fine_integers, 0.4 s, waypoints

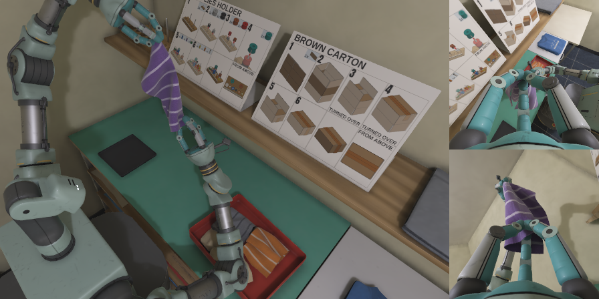R 477 109 457, -1 65 76, 16 75 -64, 0, tips 0 -5 147, 5 3 147, -7 9 148. L 462 195 696, 44 -72 -54, -59 -68 43, 0, tips 0 5 148, 6 -3 148, -8 -6 148. Base. Camera 47 -437 1043, 53 46 -71, 70 -71 6
47729,10894,45724,-7079,-634,-1533,0,0,-520,14729,472,277,14727,-655,910,14805,46226,19484,69571,22184,-5536,8933,0,0,476,14766,615,-271,14796,-766,-628,14836,0,0,0

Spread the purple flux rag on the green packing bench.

47746,9727,45299,-8024,-1534,-3483,4073,0,2301,12746,-2605,-1523,11770,2703,-1566,11645,46275,20777,68248,22085,-5681,8894,4283,0,-2422,12714,-2787,1608,11617,2763,1584,11570,-1,1,-4
